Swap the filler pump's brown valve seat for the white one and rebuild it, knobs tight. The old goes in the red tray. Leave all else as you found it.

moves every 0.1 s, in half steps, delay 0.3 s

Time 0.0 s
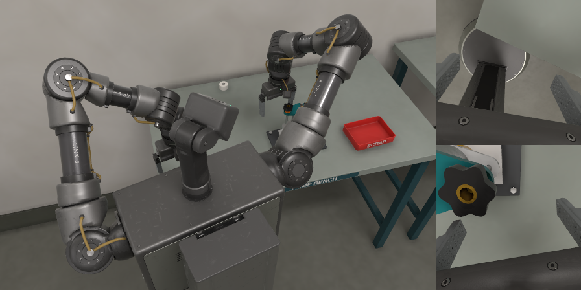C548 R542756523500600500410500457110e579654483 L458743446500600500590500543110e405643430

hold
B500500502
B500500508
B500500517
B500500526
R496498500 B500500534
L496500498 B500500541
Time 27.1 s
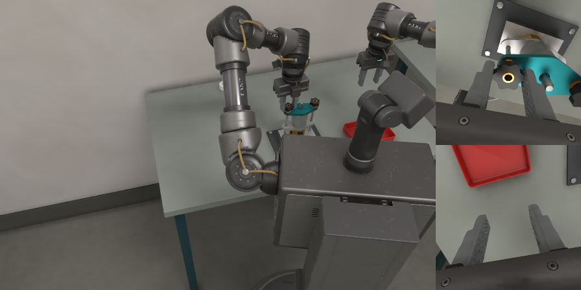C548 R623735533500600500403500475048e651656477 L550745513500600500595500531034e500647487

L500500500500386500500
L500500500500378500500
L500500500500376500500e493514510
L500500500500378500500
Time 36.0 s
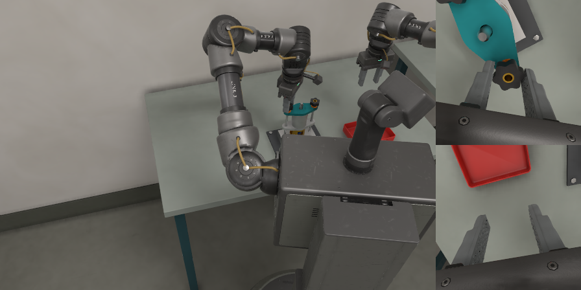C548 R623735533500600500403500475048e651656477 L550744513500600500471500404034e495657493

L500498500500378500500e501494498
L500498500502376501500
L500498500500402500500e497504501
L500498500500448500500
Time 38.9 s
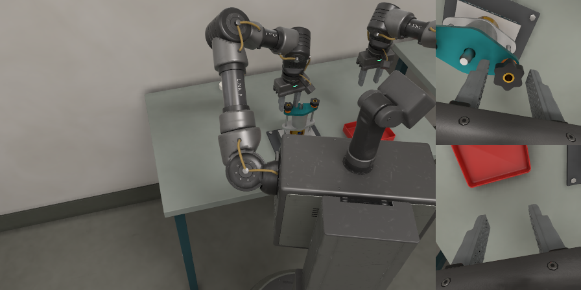C548 R623735533500600500403500475048e651656477 L550744513500600500401500485046e499647487

L500500500500622500500
L500498500500622500500e497502501
L501498498500622500500
L500500500498622499500e496504503
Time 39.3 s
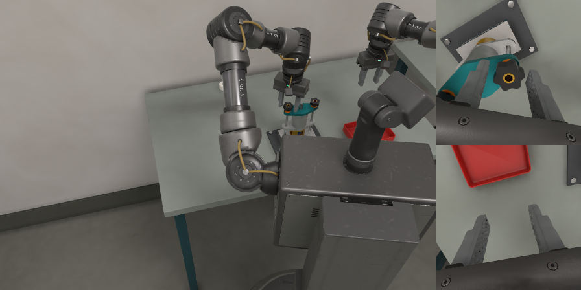C548 R623735533500600500403500475048e651656477 L550744513499600500423500564046e500646486

L497500501500622500500e499500502
L500500500500622500500
L500500500500622500500e499502502
L500500500500622500500
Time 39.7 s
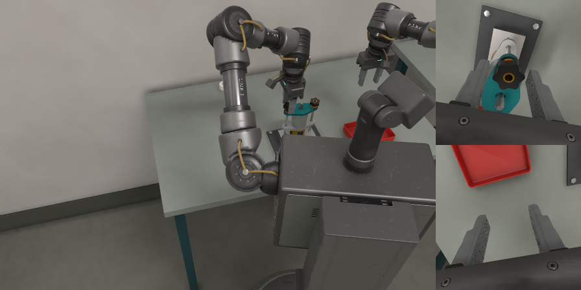C548 R623735533500600500403500475048e651656477 L550744513500600500487500599046e500647487

L500500500500622500500
L500500500500612500500
L501498498500574500500
L500500500500532500477
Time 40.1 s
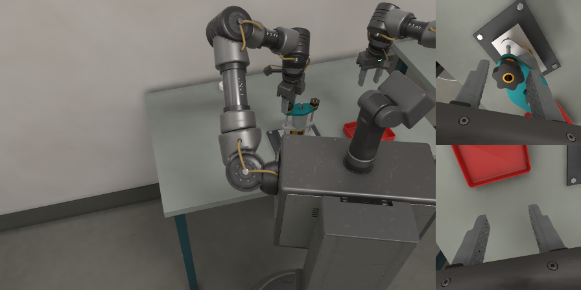C548 R623735533500600500403500475048e651656477 L550744513500600500573500568046e500646486

L500500500
hold
hold
hold
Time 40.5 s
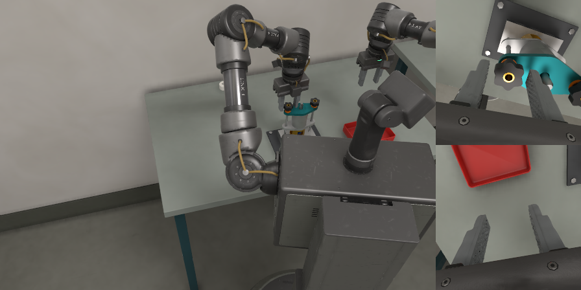C548 R623735533500600500403500475048e651656477 L550744513500600500595500531046e500645486

hold
L500500500500492500500
L500500500500452500500
L500500500500408500500
L500500500500384500500
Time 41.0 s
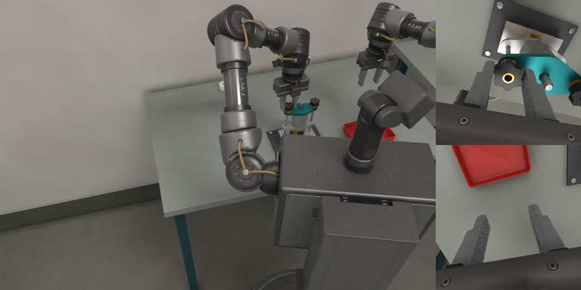C548 R623735533500600500403500475048e651656477 L550744513500600500595500531034e500645486

L500500500500380500500
L500500500500378500500e491514509
L500498500500378500500
L500498500500378500500
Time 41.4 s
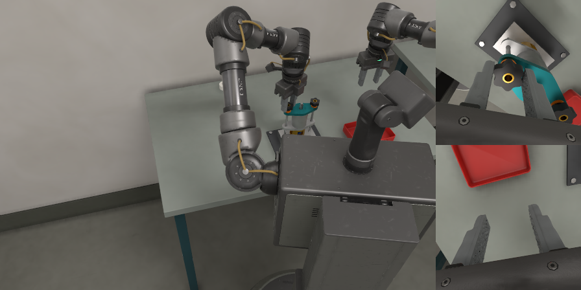C548 R623735533500600500403500475048e651656477 L550744513500600500560500580034e498648488

L500498500500378500500
L500498500500376500500e493514510
L500498500500378500500
L500498500500378500500
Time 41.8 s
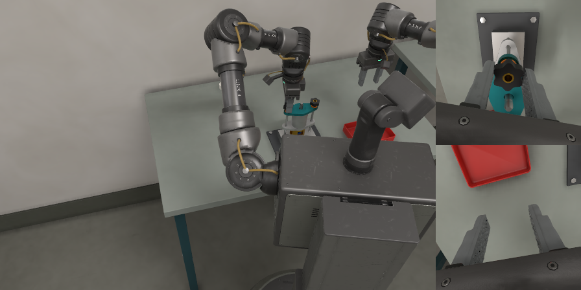C548 R623735533500600500403500475048e651656477 L550744513500600500490500600034e497651489

L500498500500378500500e493514508
L500498500500378500500
L500498500500376500500
L500498500500380500500e494514506
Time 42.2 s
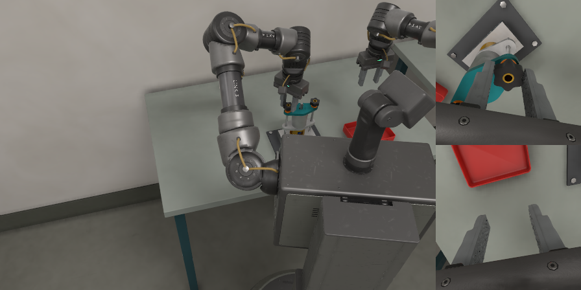C548 R623735533500600500403500475048e651656477 L550744513500600500419500558034e495654491

L500498500500378500500e502496496
L500498500500378500500e503492495
L500498500502376501500
L500498500500378500500e499502502
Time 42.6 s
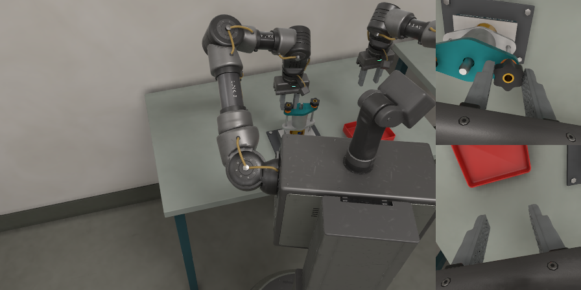C548 R623735533500600500403500475048e651656477 L551744513500600500405500468034e495657493

L498498499500378500500e502494496
L498498499500378500500
L498498499500378500500e498506504
L498498499500378500500e502494496
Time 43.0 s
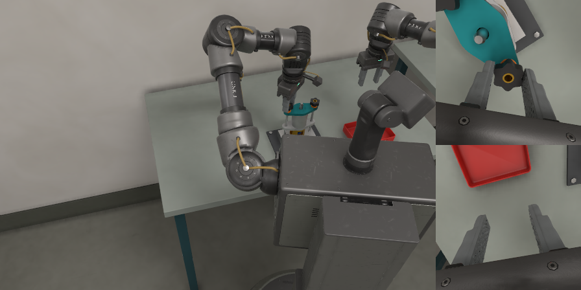C548 R623735533500600500403500475048e651656477 L551744513500600500452500412034e494657493

L498498499500376500500
L498498499500378500500e500502500
L498498499500386500500
L498498499500424500500
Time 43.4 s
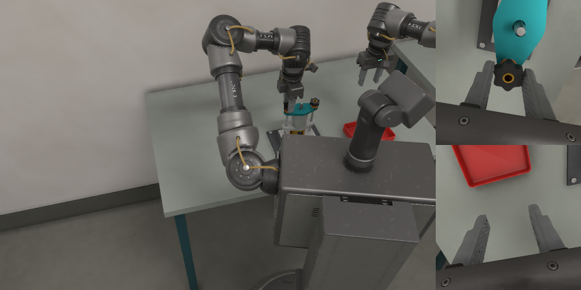C548 R623735533500600500403500475048e651656477 L551744513500600500534500406034e494657493

hold
hold
hold
L498498499500500500512
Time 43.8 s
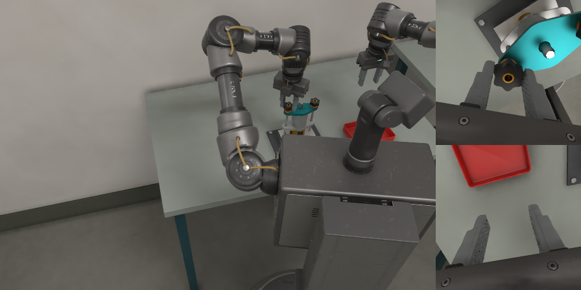C548 R623735533500600500403500475048e651656477 L551744513500600500589500454034e494658493

hold
hold
hold
hold
hold
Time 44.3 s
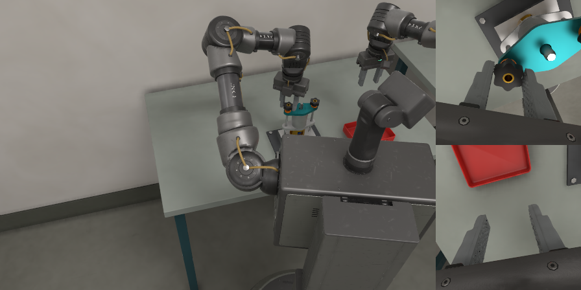C548 R623735533500600500403500475048e651656477 L550744513500600500589500455046e494658493

L503500499500526500500
L501500498500572500500
L500500500500610500500e507482492
L500500500500624500500
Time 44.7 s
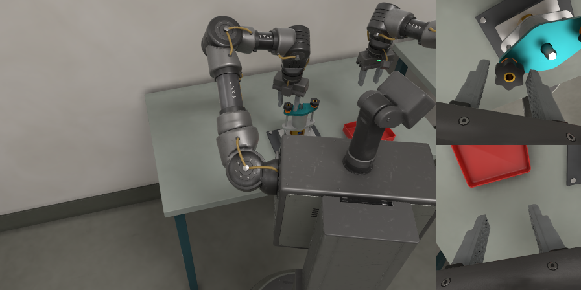C548 R623735533500600500403500475048e651656477 L550744513500600500589500454046e494658493

L500500500500626500500
L500500500500624500500e507484490
L500500500502624501500
L501500498502624501500
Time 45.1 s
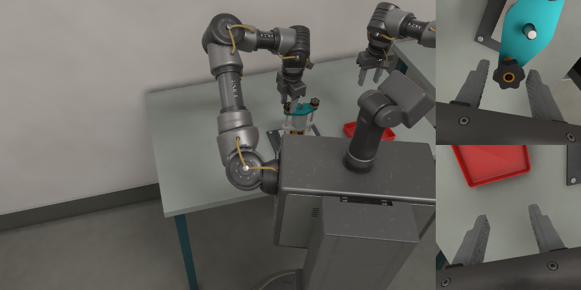C548 R623735533500600500403500475048e651656477 L550744513500600500524500403046e495655492

L500500500500626500500e508482489
L500498500500626500500
L500498500500626500500
L500498500500626500500e508482489
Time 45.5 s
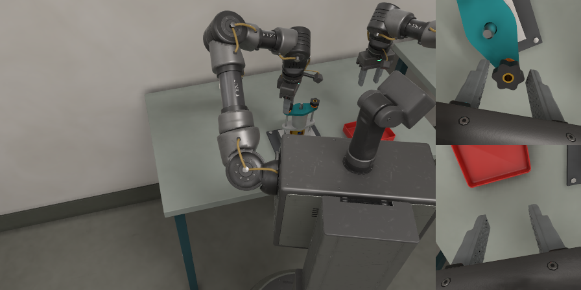C548 R623735533500600500403500475048e651656477 L551744513500600500441500419046e497652490

L498500499500626500500
L498500499500626500500
L501500498500624500500e511482488
L500500500500624500500e505494496
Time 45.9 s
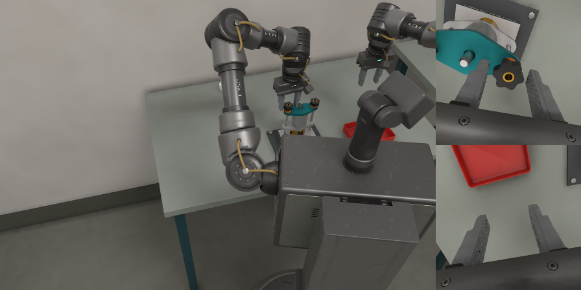C548 R623735533500600500403500475048e651656477 L550744513500600500402500482046e498649488

L500500500500626500500
L500500500500626500500e499502502
L500500500500602500500e495506504
L500500500500552500500
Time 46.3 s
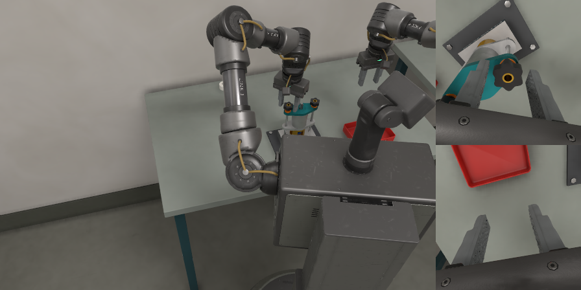C548 R623735533500600500403500475048e651656477 L550744513500600500423500563046e500646486

L500500500500516500477
hold
hold
hold
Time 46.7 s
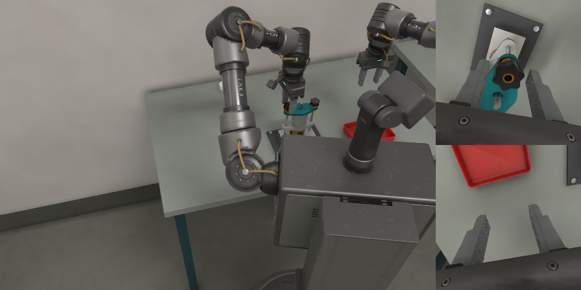C548 R623735533500600500403500475048e651656477 L550744513500600500469500595046e499647487

hold
hold
L500498500500474500500
L500498500500428500500
L500498500500390500500
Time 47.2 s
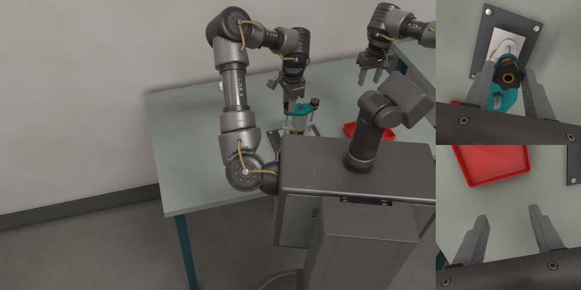C548 R623735533500600500403500475048e651656477 L550744513500600500469500595034e499647487

L500498500500376500500
L500498500500376500500e491514509
L500498500500374500500
L500496500500374500500
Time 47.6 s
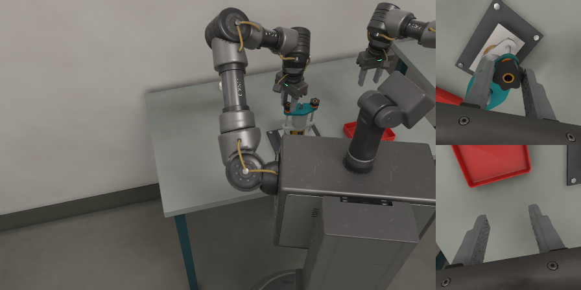C548 R623735533500600500403500475048e651656477 L550744513500600500425500566034e497650489

L500496500500374500500
L500496500500372500500e493512508
L500496500500374500500
L500496500500374500500
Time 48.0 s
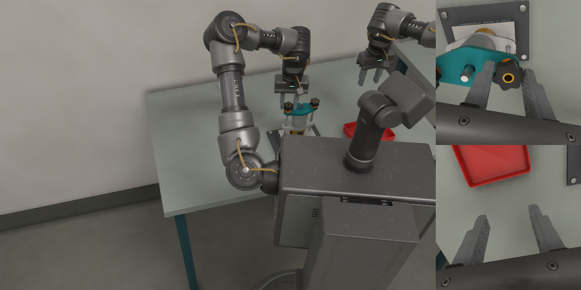C548 R623735533500600500403500475048e651656477 L550744513500600500400500497034e496653490

L500496500500374500500e494512506
L500494500500374500500e502494496
L498494499502374501500e503490495
L498494499502374501500
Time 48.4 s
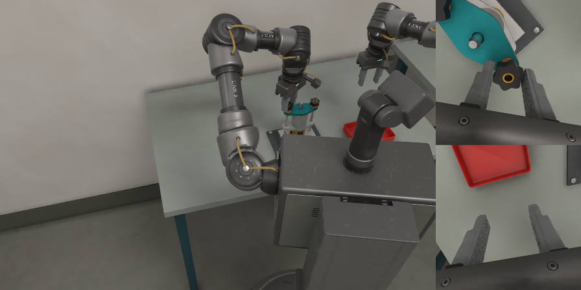C548 R623735533500600500403500475048e651656477 L551744513500600500448500415034e494657493

L498494499500376500500e499496497
L498494499500374500500e503490495
L498494499500374500500
L500498500500400500500
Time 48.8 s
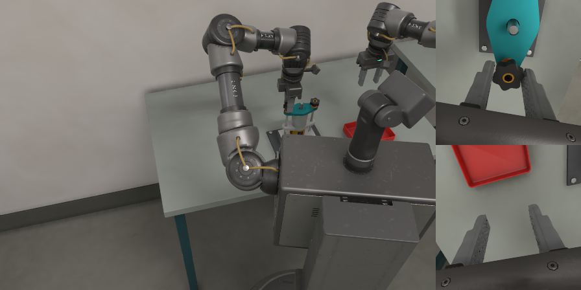C548 R623735533500600500403500475048e651656477 L551744513500600500521500402034e494657493

L500502500500446500500
hold
hold
hold
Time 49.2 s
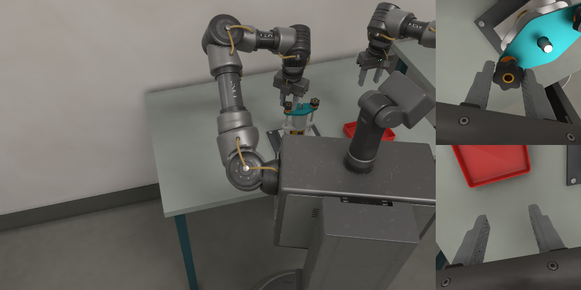C548 R623735533500600500403500475048e651656477 L550743513500600500588500453034e494657493

L500498500
R498500499 L500496500
R488500496 L498484499
R473502492 L492470498e494478485
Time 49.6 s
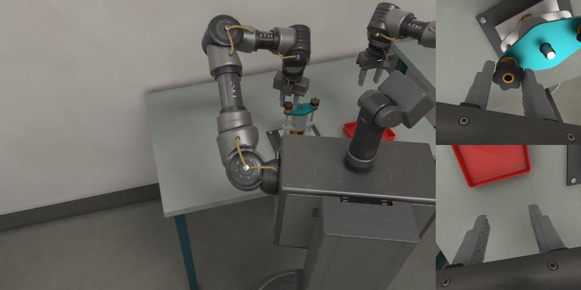C548 R623735533500600500403500475048e651656477 L550743513500600500589500455034e494657493

R445502484500498500500 L470466493e471474478
R419504477 L443478487500502500500e449476472
R396504469500498500500 L421518482e430500482
R382506466500498500500 L413560480e422530497
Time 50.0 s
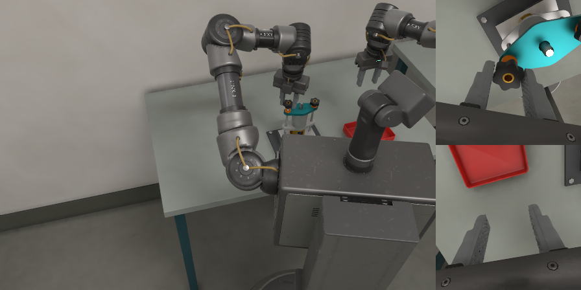C548 R621735533500600500403500475048e650656477 L550740513500600500589500455034e494655492

R379508467500498500500 L421598482498502499500e430558512
R383510468 L432616486e445572518
R392508469500498500500 L443626487499502502500
R408506473499496502500 L449626488
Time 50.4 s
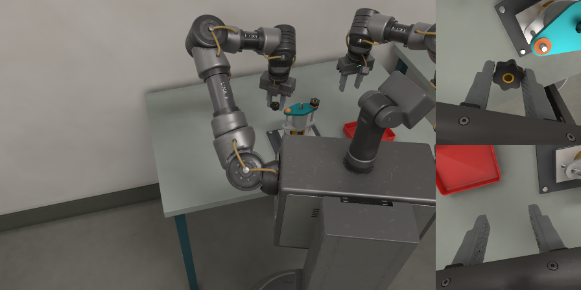C548 R602736527500600501403500474048e641656478 L536743510500600500589500454034e481655488

R432502479 L456622490502502501500
R457502488 L462612491e478576515
R481500494500500500500 L478582495
L490552497
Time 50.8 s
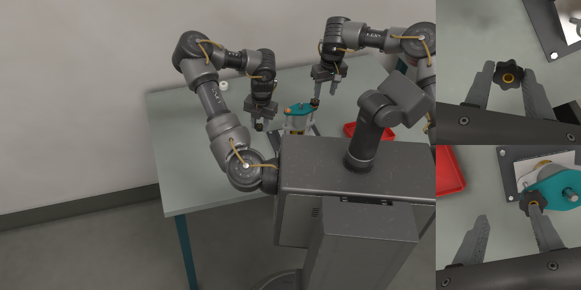C548 R581738521500600500404500472048e626658478 L524767507500600499588500453034e472671492

L498524499
hold
R500500500
hold
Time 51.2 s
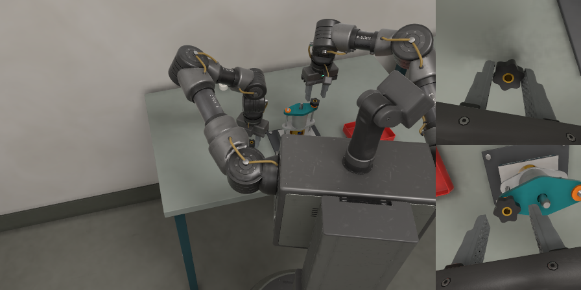C548 R574738519500600500404500472048e622659478 L519785506500600500588500452034e468683495

hold
hold
hold
R503498499 L503498499
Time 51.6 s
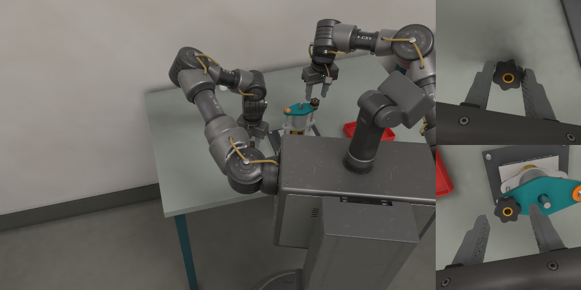C548 R575738519500600500404500472048e622659478 L519786506500600500588500452034e468684495

hold
hold
L500498500
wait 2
R500514500 L500506500
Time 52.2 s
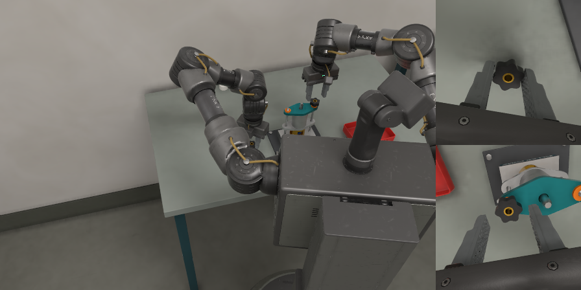C548 R575738519500600500404500472048e622659478 L519786506500600500588500452034e469684495

R500528500 L500512500e490520501
R500536500 L500516500e492526502
R499534502 L500514500e490526501
R500520500 L500508500e493514501
R501508498500500500475 L499502497500500500514e496506500
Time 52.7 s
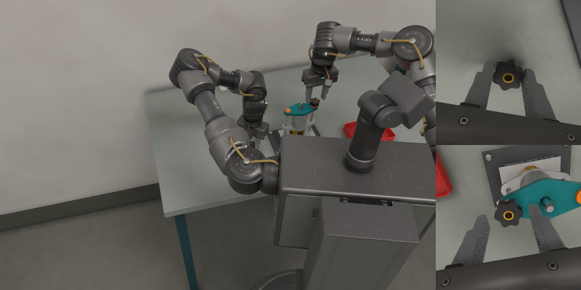C548 R575743519500600500404500472048e622661479 L519788506500600500588500452034e468687495

Le500500500
hold
hold
hold
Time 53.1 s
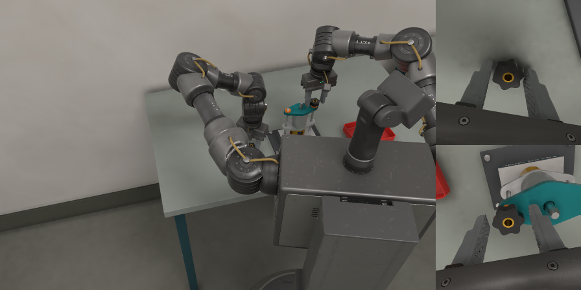C548 R575745519500600500404500472048e623663480 L519789506500600500588500452046e467689496

hold
L500498500
L500486500
R499500502500492500500 L500474500
R499500502500454500500 L502466501
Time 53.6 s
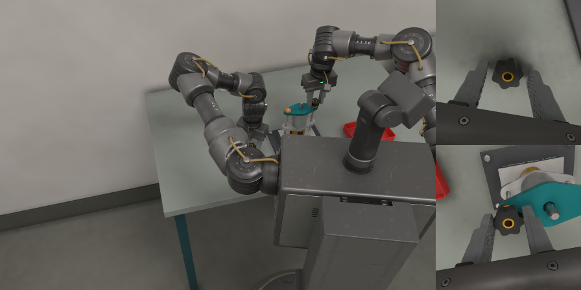C548 R575745519500600500404500472034e623663480 L519789506500600500588500452048e467689496

R499500502500410500500e492476486 L500468500
R499500502500382500500 L499478502
R499500502500376500500
R499500502500380500500
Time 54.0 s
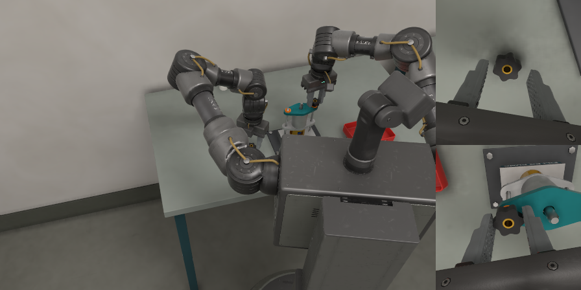C548 R575745519500600500411500454034e622662480 L519784506500600500588500452048e467686495

R500500500500378500500e486472479 L500502500
R500500500500378500500e490480485
R500500500500378500500e497492494
R500500500500378500500e500498500
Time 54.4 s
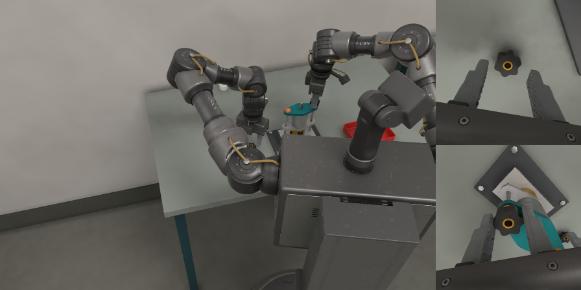C548 R575745519500600500476500403034e620657477 L519782506500600500588500452048e466684494

R500500500500378500500e498498499
R500500500500378500500e500500500
R500500500500378500500e500500500
R500500500500378500500e500500500
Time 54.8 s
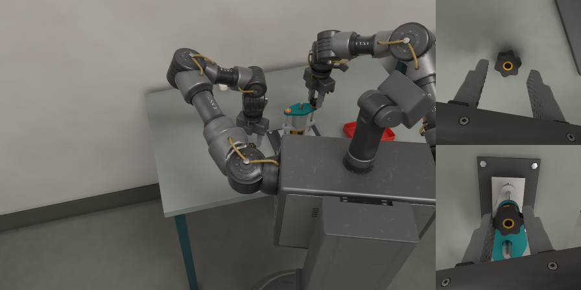C548 R575745519500600500565500424034e619654475 L519782506500600500588500452048e466684494

R500500500500378500500e500500500
R500500500500378500500e500502500
R500500500500376500500e502502501
R500500500500376500500e500500500
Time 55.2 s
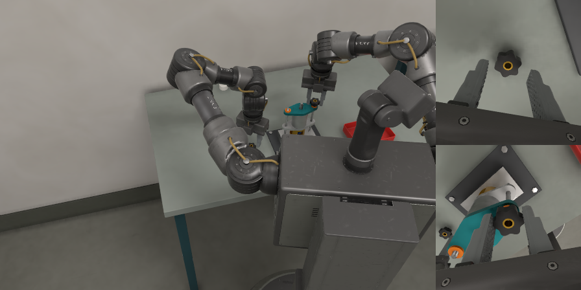C548 R575745519500600500600500497034e619654475 L519782506500600500588500452048e466684494

R500500500500378500500e500498500
R500500500500380500500e500500500
R500500500500380500500e500502500
R500500500500378500500e499498497
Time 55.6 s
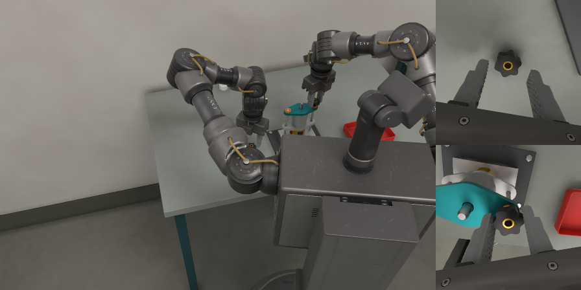C548 R575745519500600500567500574034e619654475 L519782506500600500588500452048e466684494

R500500500500376500500e498498499
R500500500500378500500e500500500
R500500500500380500500e502502501
R500500500500380500500
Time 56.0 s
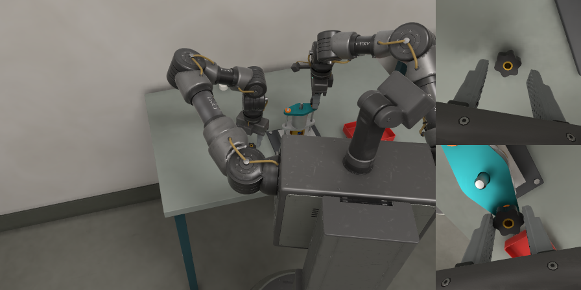C548 R575745519500600500500500600034e619654474 L519782506500600500588500452048e466685494

R500500500500386500500
R500500500500424500500
R500500500500466500500
hold
